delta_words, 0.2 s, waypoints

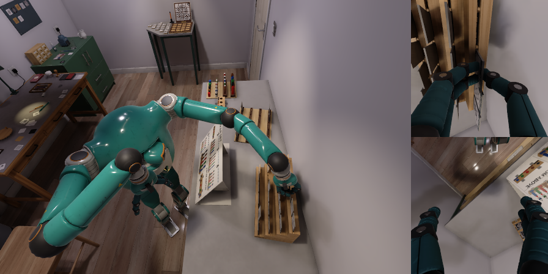R -249 674 309, 0 100 0, 69 0 73, 126, tips 0 -75 146, 12 74 147, -12 74 147. L 300 845 385, 37 93 -7, 91 -38 -16, 0, tips 0 8 145, 12 -6 146, -12 -7 146. Base. Camera 1041, -6 76 65, 100 8 0

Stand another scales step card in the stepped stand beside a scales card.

R right 1 down 1 tipaway 0 L right 8 down 5 near 2 tipaway 0t500473483i500523487m500520490 B500500500
